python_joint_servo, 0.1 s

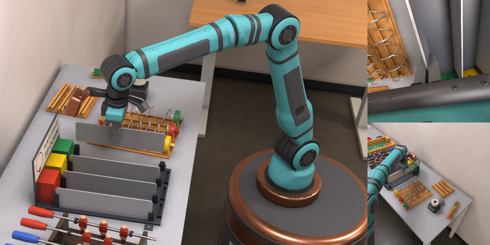R joints -47 17 83 0 80 35, 588 559 917, 0 0 -100, -20 98 0, 3. Base. Camera 51 1907 2013, 20 -79 -58, -95 -30 9
arm.servo_j([-0.814, 0.295, 1.451, 0.002, 1.390, 0.617])
arm.gripper.move(0.003)
base.move(0.000, 0.000, 0.000)

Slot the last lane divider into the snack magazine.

arm.servo_j([-0.814, 0.296, 1.463, 0.002, 1.377, 0.619])
arm.gripper.move(0.000)
